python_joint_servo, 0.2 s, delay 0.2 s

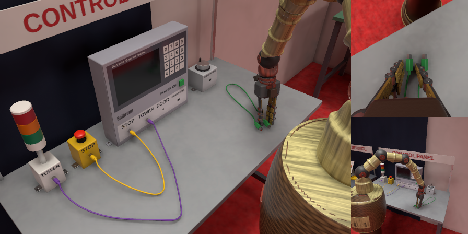R joints 67 52 41 60 -6 37 168, 238 -538 874, -13 13 -98, 76 65 -1, 32. Torso joints 484. Base. Camera 222 555 1735, 28 -72 -63, -94 -35 -2
arm.servo_j([1.172, 0.914, 0.710, 1.051, -0.110, 0.642, 2.927])
arm.gripper.move(0.032)
torso.move(0.484)
base.move(0.000, 0.000, 0.000)

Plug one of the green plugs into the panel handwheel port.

arm.servo_j([1.172, 0.926, 0.706, 1.043, -0.101, 0.645, 2.914])
arm.gripper.move(0.000)
